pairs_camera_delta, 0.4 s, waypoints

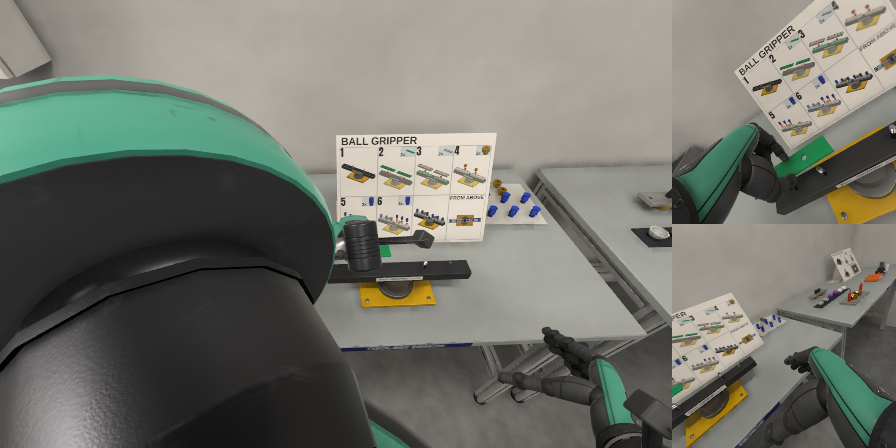R 301 204 442, -41 0 91, 84 -39 38, 96, tips 15 -12 123, 21 106 124, 4 106 125, -13 107 122, -28 104 102. L 50 60 635, 2 59 81, 8 81 -59, 10, tips 15 -30 125, 15 -66 126, 7 -44 65, -10 -41 58, -21 -41 52. Base. Head 58 46. Camera 636, 0 -70 -72

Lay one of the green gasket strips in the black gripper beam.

R: position x=+0 y=+0 z=+0 thumb thumb_x=+0 thumb_y=+0 thumb_z=+0 index index_x=+0 index_y=+0 index_z=+0 middle middle_x=+0 middle_y=+0 middle_z=+0 ring ring_x=+0 ring_y=+0 ring_z=+0 | L: position x=+9 y=+8 z=+0 rotation rx=+1.0 ry=+1.7 rz=+1.8 grip=-10 thumb thumb_x=+1 thumb_y=-9 thumb_z=-2 index index_x=+1 index_y=+8 index_z=-3 middle middle_x=+0 middle_y=+0 middle_z=+0 ring ring_x=+0 ring_y=+0 ring_z=+0 little little_x=+1 little_y=+0 little_z=+0 | base forward=+0 left=+0 turn_left=+0.0 | head pan=-0.1 tilt=-0.1
